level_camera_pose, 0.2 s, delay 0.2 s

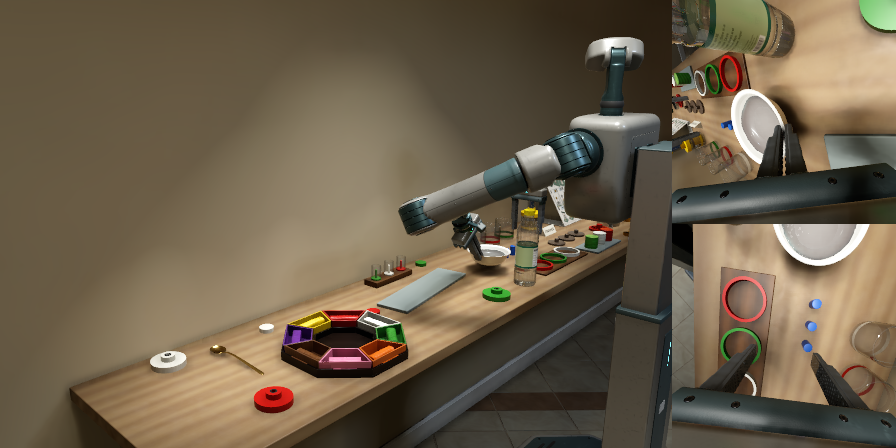R 748 642 2317, 0 100 0, -71 1 71, 95. L 515 688 2118, 43 79 43, -55 61 -57, 5. Base. Camera 764, 0 26 97, 100 1 0
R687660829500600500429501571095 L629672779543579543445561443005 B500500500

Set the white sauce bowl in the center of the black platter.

R687660829500600500429500571095 L619664767539579548451562439000
